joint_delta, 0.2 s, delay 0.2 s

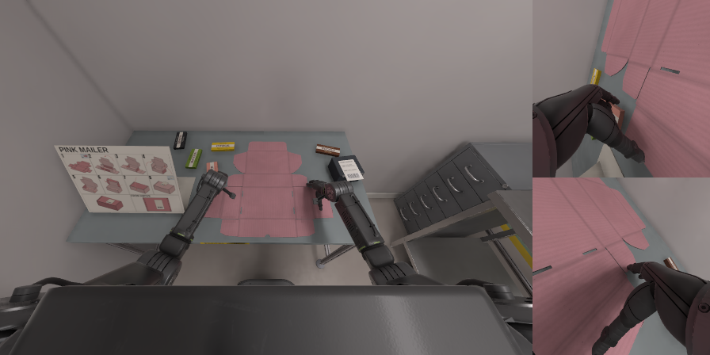R joints 8 19 -16 82 22 -54 -2, 501 -221 18, -9 -2 -100, 97 24 -9, 81, tips 14 -26 96, 21 110 92, 3 117 95, -13 112 91, -29 99 77. L joints 14 13 -23 84 -7 -64 3, 533 210 52, -2 40 -92, -96 24 13, 60, tips 13 11 103, 13 -88 104, 5 -36 62, -8 -34 56, -18 -33 50. Torso joints 927. Base. Head 0 56. Camera 125 -1 735, 56 0 -83, 0 -100 0

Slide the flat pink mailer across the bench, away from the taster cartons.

R503494497472498526493500t501500500i500502499r500500500l500500500 L507492490414490581519499t500500500i500498500m500500500r500500500l499500501 B500500500
